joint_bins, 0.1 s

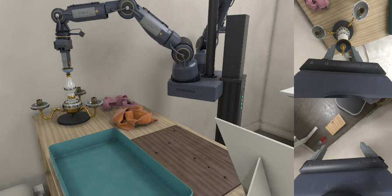R joints 49 -35 -24 119 -20 74 -9, 43 -439 346, 0 0 -100, 87 50 0, 110. L joints 25 42 -16 43 -6 84 1, 519 561 292, 0 0 -100, -60 80 0, 50. Torso joints 573. Base. Camera -373 1233 430, 51 -81 -29, -85 -53 -2

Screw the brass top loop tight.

128 128 128 128 128 128 128 255 128 128 128 128 128 128 127 24 128 128 128 128
